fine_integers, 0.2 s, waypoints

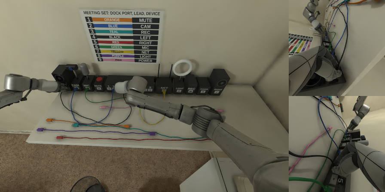R 723 134 42, 64 -3 -77, 5 100 0, 3, tips 16 37 135, 18 63 136, 7 49 68, -11 47 60. L 741 537 35, 63 -3 -78, 5 100 -1, 1, tips 17 -39 134, 17 -64 136, 7 -48 68, -11 -47 61. Base. Head 0 47. Camera 139 3 631, 68 0 -73, 0 -100 0
72281,13401,4185,593,24490,-232,272,1628,3711,13478,1768,6315,13577,724,4892,6801,-1114,4705,6024,74118,53699,3481,520,24578,-292,120,1655,-3860,13440,1730,-6365,13646,710,-4835,6768,-1076,-4666,6088,0,0,0,-12,8190

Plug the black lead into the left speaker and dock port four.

71780,13498,3976,586,24468,-221,657,1631,3432,13474,1720,6616,13527,720,4859,6873,-1112,4709,6016,73806,53622,3930,553,24475,-234,520,1554,-3501,13442,1627,-6730,13599,710,-4735,7068,-1076,-4566,6388,-15,3,3,-22,8187
